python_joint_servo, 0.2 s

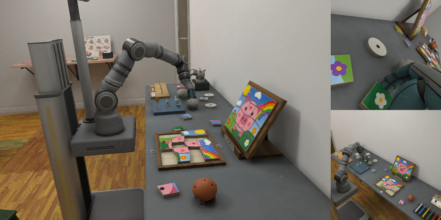R joints -9 29 26 89 -46 86 128, 477 117 15, 1 0 -100, 16 -99 0, 42, tips 12 9 105, 20 64 106, 5 64 105. Torso joints 348. Base. Camera 259 -1147 420, 6 94 -33, 100 -8 -5
arm.servo_j([-0.164, 0.508, 0.459, 1.550, -0.799, 1.495, 2.229])
arm.gripper.move(0.042)
arm.move_thumb(0.012, 0.009, 0.105)
arm.move_index(0.020, 0.064, 0.106)
arm.move_middle(0.005, 0.064, 0.105)
torso.move(0.348)
base.move(0.000, 0.000, 0.000)

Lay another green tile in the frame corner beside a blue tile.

arm.servo_j([-0.166, 0.508, 0.460, 1.548, -0.799, 1.498, 2.229])
arm.gripper.move(0.026)
arm.move_thumb(0.013, 0.022, 0.104)
arm.move_index(0.019, 0.059, 0.105)
arm.move_middle(0.005, 0.058, 0.104)
